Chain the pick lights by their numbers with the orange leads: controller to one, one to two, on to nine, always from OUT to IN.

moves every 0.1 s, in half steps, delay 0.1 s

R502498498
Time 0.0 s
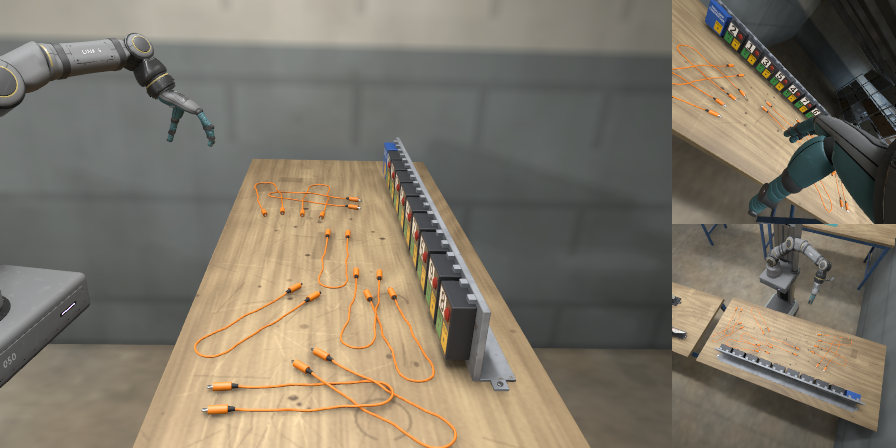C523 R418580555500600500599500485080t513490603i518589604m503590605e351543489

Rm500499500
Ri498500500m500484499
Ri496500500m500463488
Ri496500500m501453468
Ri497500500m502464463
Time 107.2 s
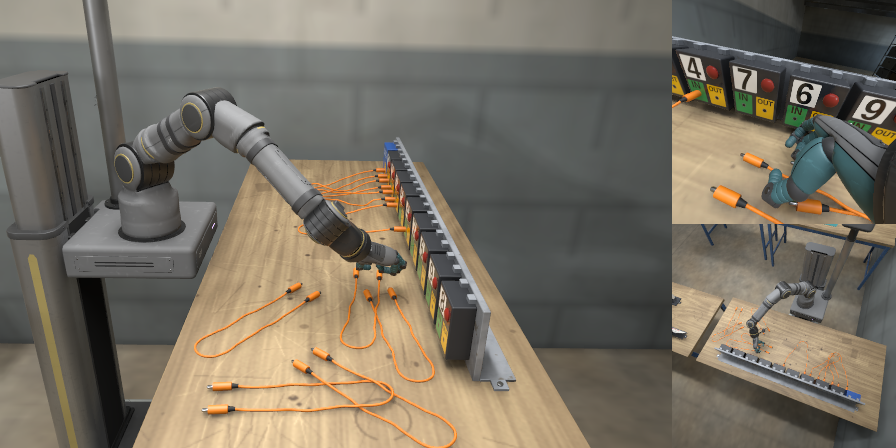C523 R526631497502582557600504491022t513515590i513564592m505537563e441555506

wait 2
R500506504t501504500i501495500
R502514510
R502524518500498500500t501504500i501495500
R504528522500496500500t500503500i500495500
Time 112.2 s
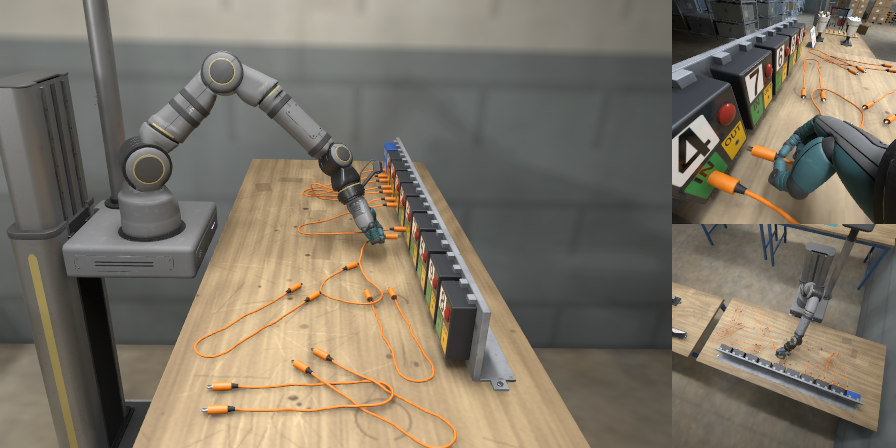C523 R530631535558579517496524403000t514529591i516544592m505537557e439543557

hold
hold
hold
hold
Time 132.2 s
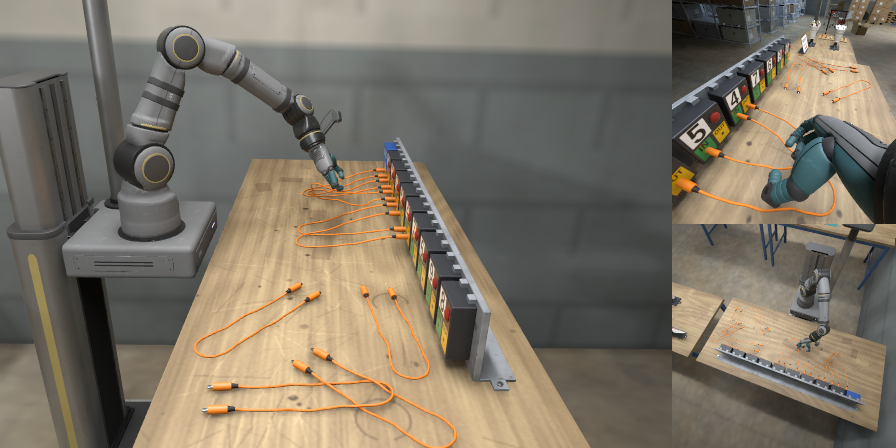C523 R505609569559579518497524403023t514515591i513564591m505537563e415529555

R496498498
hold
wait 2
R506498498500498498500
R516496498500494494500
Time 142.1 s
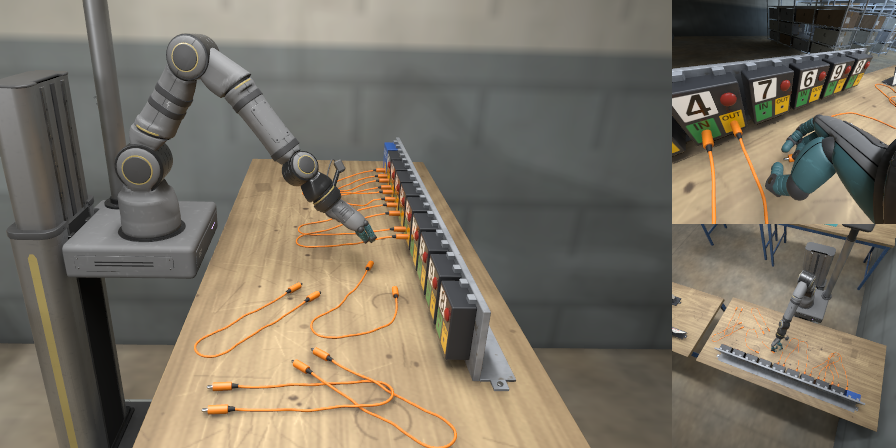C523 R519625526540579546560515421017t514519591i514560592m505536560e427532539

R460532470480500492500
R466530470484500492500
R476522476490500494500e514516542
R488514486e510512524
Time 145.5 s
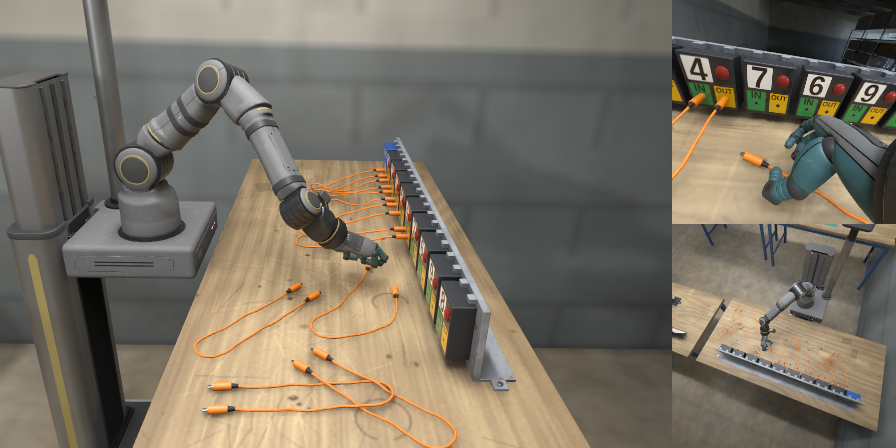C523 R519633508516582555595504468016t514519591i514560591m505536562e444545531

R508534520t500501500i500495500
R508532516t501502500i501495500
R504528512t501503500i501495500
R502522506t501503500i501495500
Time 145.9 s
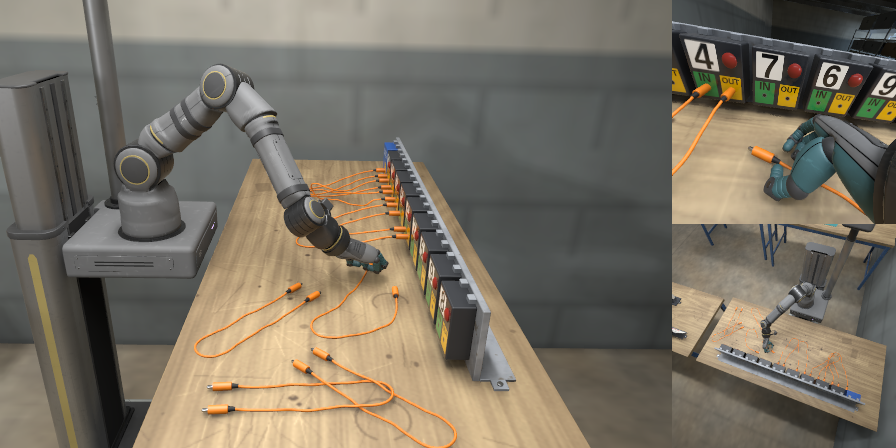C523 R521639512515582555595504469011t514521591i515555591m505536562e446548531

R500514500t500503500i500495500
Rt500503500i500495500
Rt500503500i500496501
R500504500500500500500t500504500i501496501
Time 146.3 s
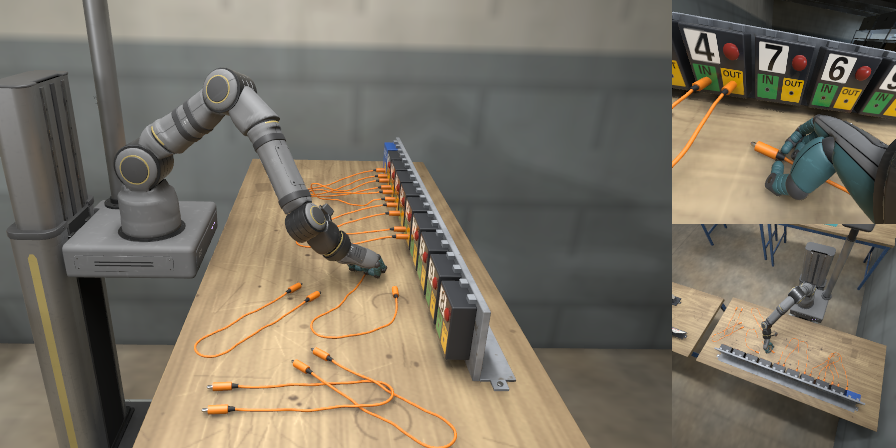C523 R521641512515582555595503469005t515525591i515549591m505536562e447549530

Ri501496501
Rt499503500i500495500
Rt500504500
Rt500500499i500499499
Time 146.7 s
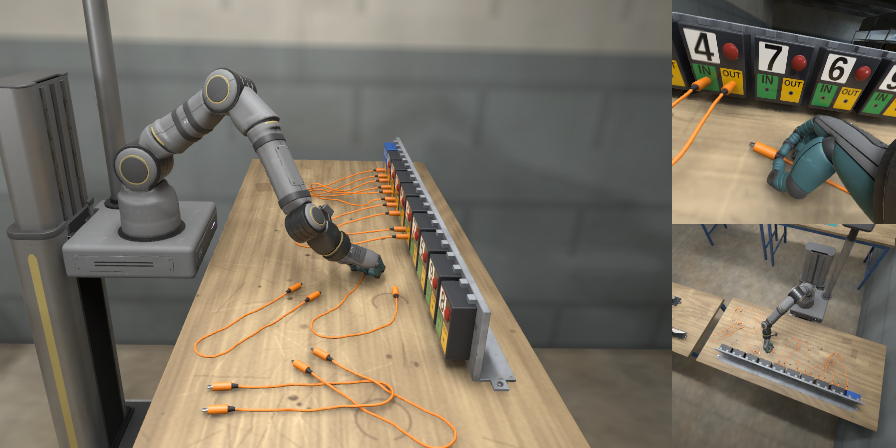C523 R521641512515582555595503469000t515528591i516544592m505536562e447549530

Rt500504498i501496498m500500498
R498502500m500500497
R498486500
R498468500m500500497
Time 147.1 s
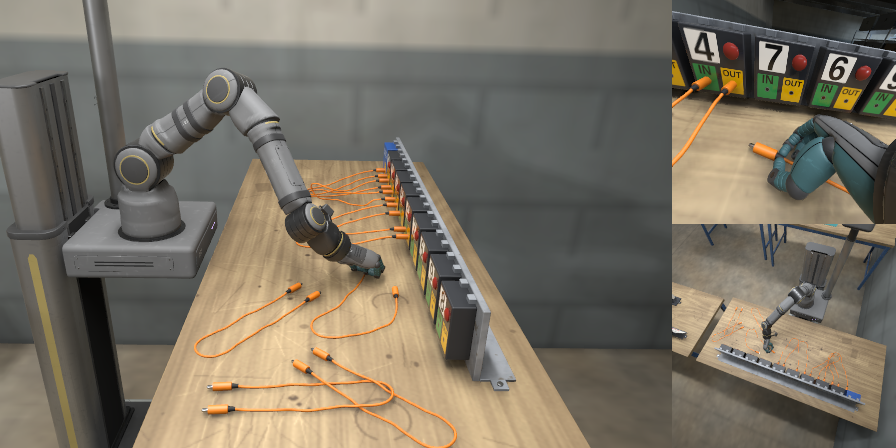C523 R521641512515582555595503469000t515529590i516544591m505536560e447549531

R500444500m500500497e480474514
R500430500t500503499i500497499
R500434500m500501498
R500448500
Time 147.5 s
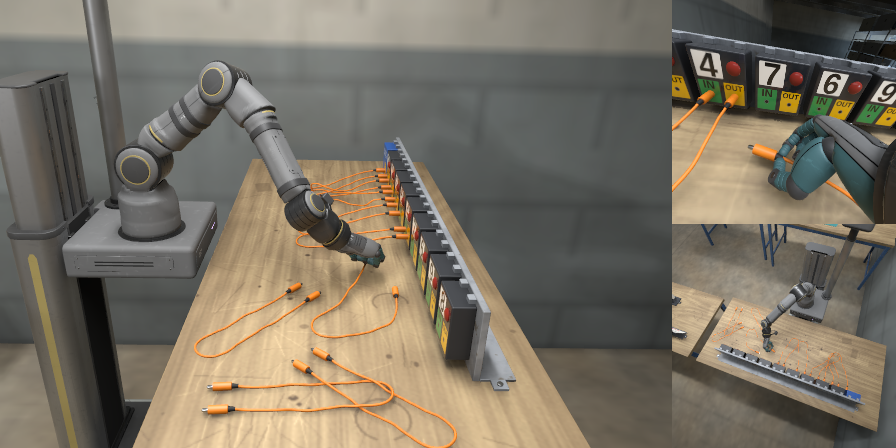C523 R521631512515582555595503469000t515529590i516544592m505536557e442544533

R500470498
hold
hold
hold
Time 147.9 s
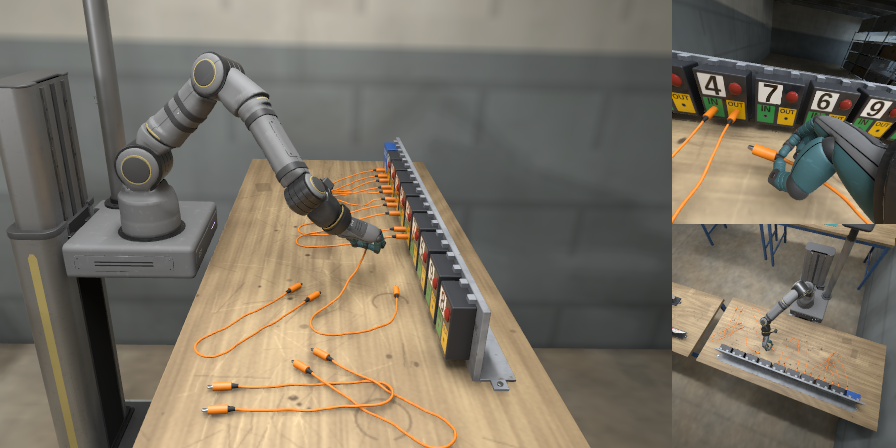C523 R521626512515582555595503469000t515528590i516544592m505537556e441542533

hold
hold
R500500516502512502500
R500500536504528502500
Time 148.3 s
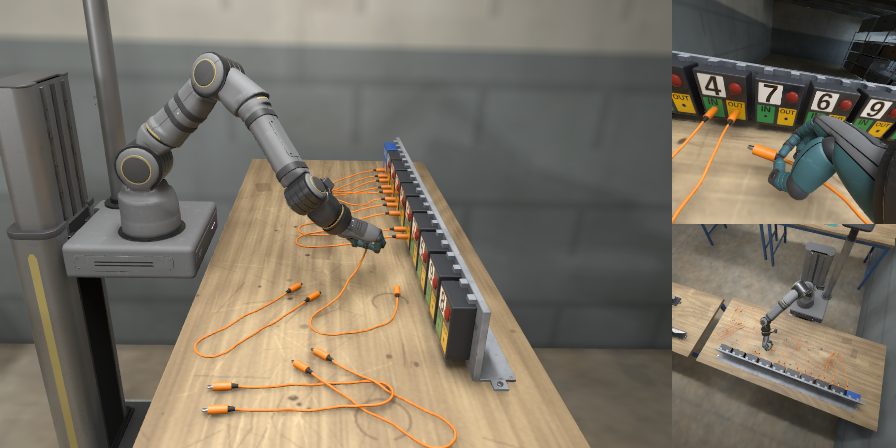C523 R521626512515582555595503469000t515528590i516544592m505537556e440542534

R501500564508550504500
R499500584510566506500
R497500596512578508500
R495502602512582510500
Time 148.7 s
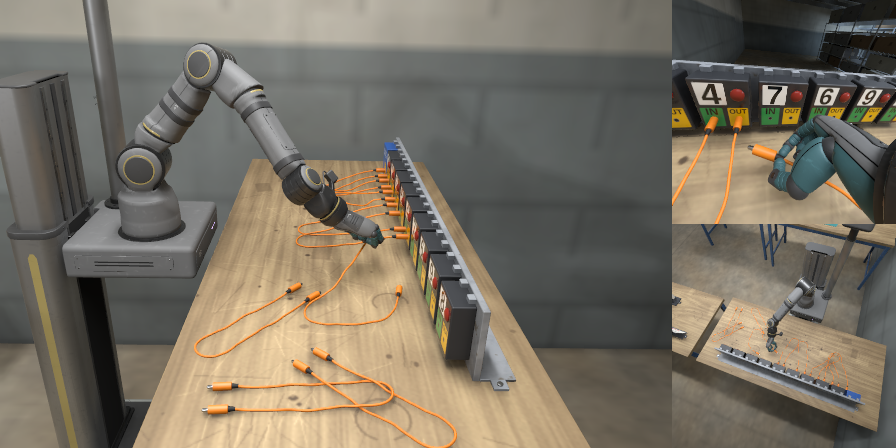C523 R522626523530580552581508441000t514528590i516544592m505537556e432535542

R493504604512584512500
R493504606512584512500
R499502608512584510500t501504499i501496498e479524604
R507500604510580506500e499528568
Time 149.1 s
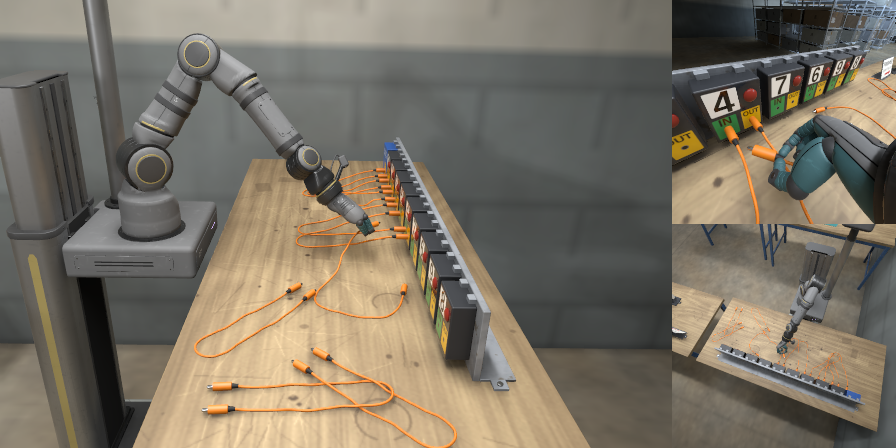C523 R521627542548579538541518410000t514528590i516544592m505537556e427536561

R525508588508566504500t501505498m500500499e524534538
R537518570506550502500e544542522
R542526550504530502500e552544510
R540524534502518500500e546538502
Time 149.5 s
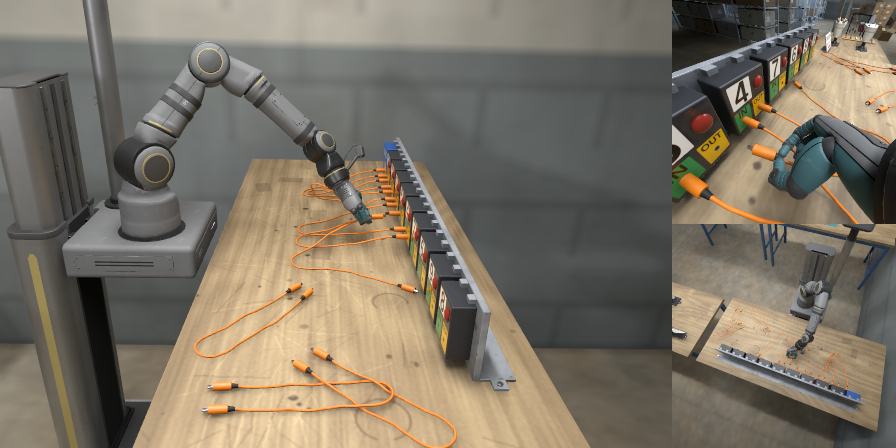C523 R525629557558579521503523403000t515529591i516544592m505537555e433543566

R528516516
Rt500503499i500497498
Rm500500501
hold
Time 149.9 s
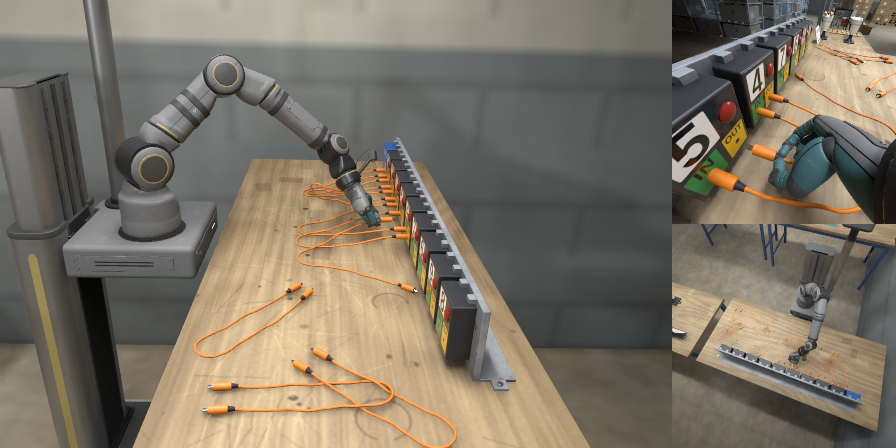C523 R530632560559579518498524403000t515529591i516544592m505537555e436546566

R500498498
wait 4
R500498498
hold
hold
R502498498
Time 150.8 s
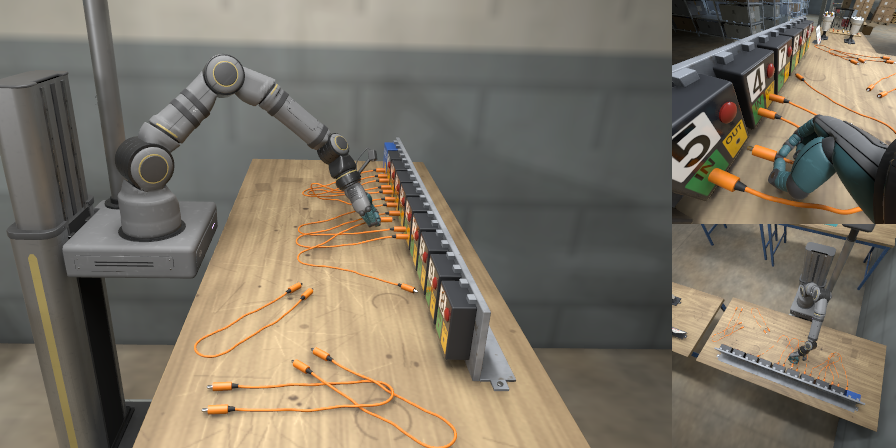C523 R530631560559579519499524403000t514529591i516544592m505537556e436546566

hold
hold
R508498498502506502500
R516496498502510502500
R520498498500510502500e522514490
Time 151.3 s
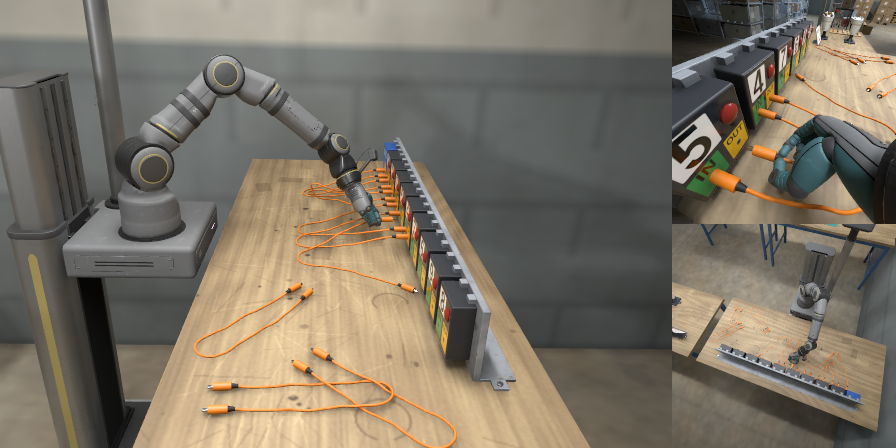C523 R531631560559579518497524403000t514529591i516544592m505537556e437547566

R518500500500506502500e520512488
R516498498e516508486
R514498498e512506488
R510498498500496498500e506500490
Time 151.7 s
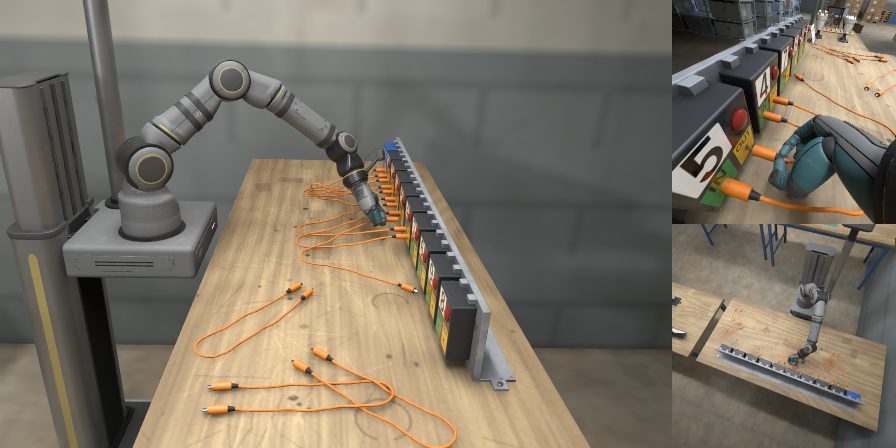C523 R534631560558580516493524403000t514529591i516544592m505537556e440549564

R510500498500492496500e502496490
R512500500500492496500
R516500502
R520500504
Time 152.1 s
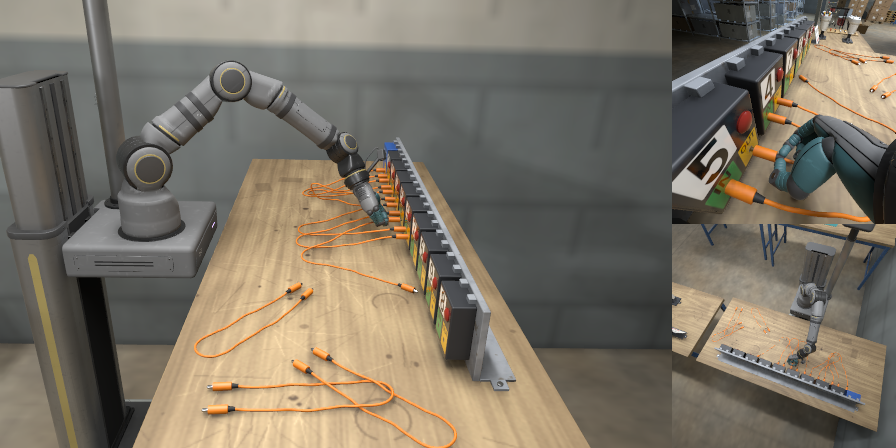C523 R535631560559579517497524403000t514529591i516544592m505537556e441549562

R522500506t501504498i501496498
R518502504i501495498
Rm500500499
hold
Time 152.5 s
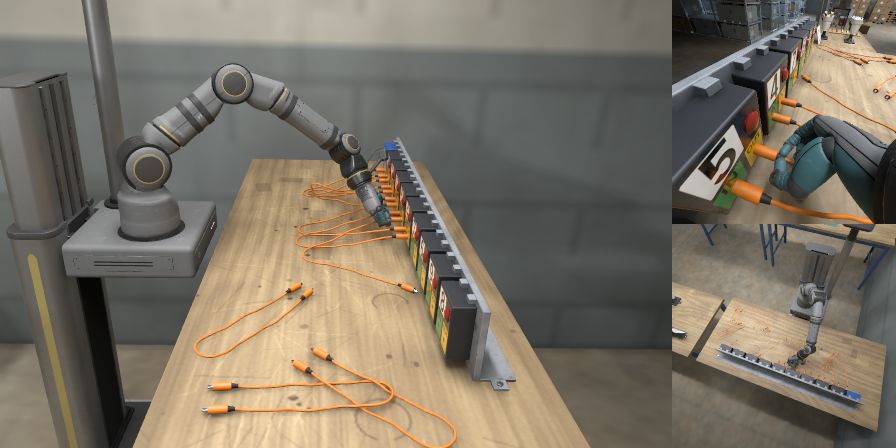C523 R536631560559579517496524403000t514529590i516545591m505537556e442550562

hold
R506498500
R500498496
hold
R500498496
